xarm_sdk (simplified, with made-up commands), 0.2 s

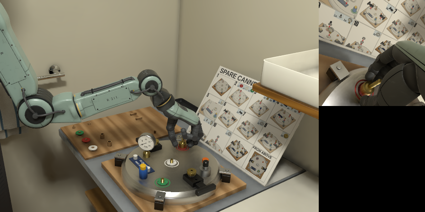R 309 -541 81, 0 0 -100, 31 -95 0, 31, tips 19 31 148, 30 81 150, 8 81 149, -14 48 79. Base. Camera -764 -607 696, 90 13 -41, 15 -99 3
arm.set_servo_cartesian([308.8, -540.6, 80.5, -179.8, -0.2, 18.3])
arm.set_gripper_position(230)
arm.move_thumb(19.3, 30.7, 148.3)
arm.move_index(30.5, 81.2, 149.7)
arm.move_middle(8.2, 80.6, 149.3)
arm.move_ring(-13.6, 48.1, 79.2)
base.move(0.0, 0.0, 0.0)

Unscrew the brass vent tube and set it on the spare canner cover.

arm.set_servo_cartesian([309.0, -540.3, 79.5, -179.9, 0.1, 3.3])
arm.set_gripper_position(231)
arm.move_thumb(19.4, 30.8, 148.2)
arm.move_index(31.1, 81.4, 149.7)
arm.move_middle(8.2, 80.1, 148.9)
arm.move_ring(-13.7, 48.2, 78.9)
